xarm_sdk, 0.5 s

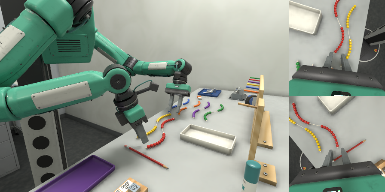R 246 -403 49, 35 4 -94, 9 -100 -1, 27. L 467 -219 47, -34 -28 -90, -63 77 0, 28. Camera 100 -850 313, 32 91 -27, 94 -33 -1
right.set_servo_cartesian([246.4, -403.2, 48.5, -179.2, -20.4, 4.6])
right.set_gripper_position(211)
left.set_servo_cartesian([467.3, -218.6, 47.4, 179.9, -26.2, -140.6])
left.set_gripper_position(213)

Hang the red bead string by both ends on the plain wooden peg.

right.set_servo_cartesian([269.8, -403.8, 19.3, -179.0, -20.3, 4.1])
left.set_servo_cartesian([454.1, -230.6, 18.1, 179.7, -26.2, -143.5])
